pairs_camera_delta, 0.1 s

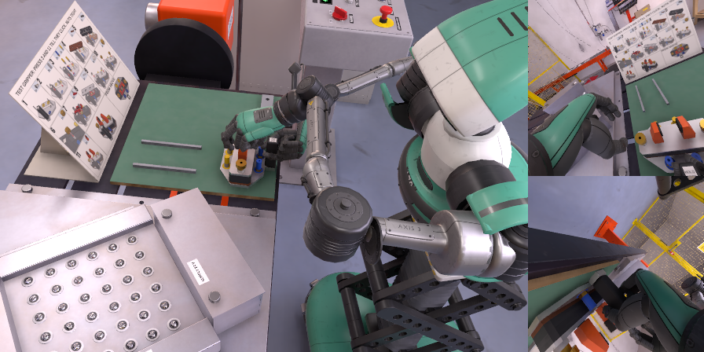R 7 -65 1261, -97 23 -11, 25 92 -30, 6, tips 24 30 123, 16 56 125, 6 46 61, -10 43 56, -22 42 51. L -47 -75 1133, -26 56 79, 96 4 28, 40, tips 15 -19 124, 24 -74 125, 6 -75 125, -10 -40 66, -22 -39 59. Base. Camera 951, 7 -68 -73

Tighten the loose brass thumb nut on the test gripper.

R: position x=-2 y=+0 z=+1 rotation rx=+0.1 ry=+0.5 rz=-0.6 grip=-6 thumb thumb_x=-1 thumb_y=+38 thumb_z=-19 index index_x=+9 index_y=-39 index_z=-24 middle middle_x=+0 middle_y=-1 middle_z=+1 ring ring_x=+1 ring_y=-1 ring_z=+0 little little_x=+0 little_y=+0 little_z=+0 | L: position x=-3 y=+3 z=+30 rotation rx=-4.3 ry=+0.2 rz=-11.6 grip=-17 thumb thumb_x=+1 thumb_y=-17 thumb_z=-4 index index_x=-1 index_y=+8 index_z=-1 middle middle_x=+0 middle_y=+9 middle_z=-2 ring ring_x=+0 ring_y=-1 ring_z=-1 little little_x=+1 little_y=+0 little_z=-1 | base forward=+0 left=+0 turn_left=+0.0
